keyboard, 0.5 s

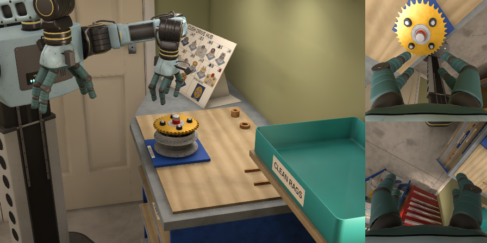R -277 413 1046, 0 100 0, 72 0 69, 112, tips 19 -66 131, 19 66 131, -19 66 131, -19 -66 131. L -56 567 1461, -10 99 8, -54 2 -84, 58, tips 19 37 131, 19 -36 131, -19 -34 131, -19 34 131. Base. Camera 785, 0 41 91, 100 0 0

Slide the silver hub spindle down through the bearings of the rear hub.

L> a44 r16 s11 z2 middle 0 -1 0 ring 0 1 0
